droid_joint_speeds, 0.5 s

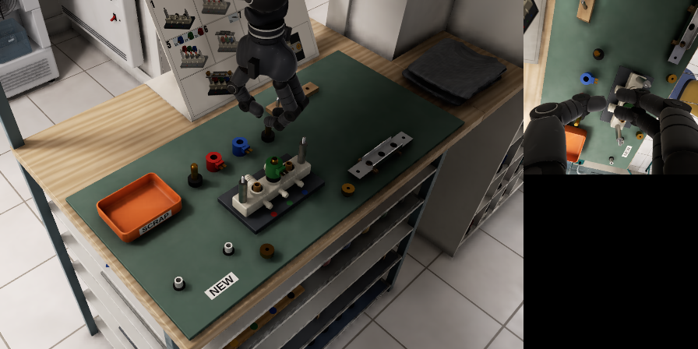R joints 119 20 -118 97 -72 25 -27, 786 -61 141, -2 -4 -100, -98 -19 2, 12, tips 0 -18 159, 15 17 160, -15 16 160. Torso joints 605. Base. Camera 297 534 785, 44 -54 -72, -75 -66 4

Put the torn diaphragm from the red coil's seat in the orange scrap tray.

[-0.06, -0.14, 0.16, 0.14, 0.03, -0.04, 0.38, 0.92, 0.000, 0.000, 0.000, 0.000, 0.000, 0.000, 0.000, 0.000, 0.000, -0.002, 0.000, 0.000, 0.000]
